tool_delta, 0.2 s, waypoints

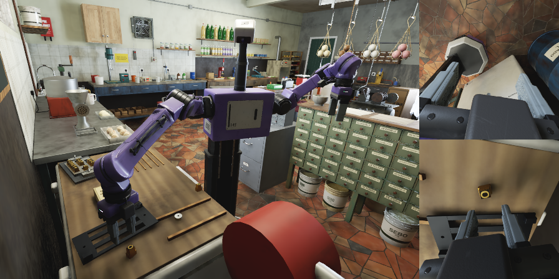R -230 481 493, 0 100 0, -59 0 -81, 40. L 549 225 929, 0 100 -1, -19 -1 -98, 94. Base. Camera 562, 1 36 93, 100 -3 0

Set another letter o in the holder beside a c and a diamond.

R498501501500500500500 L498501499500500501500 B500500520
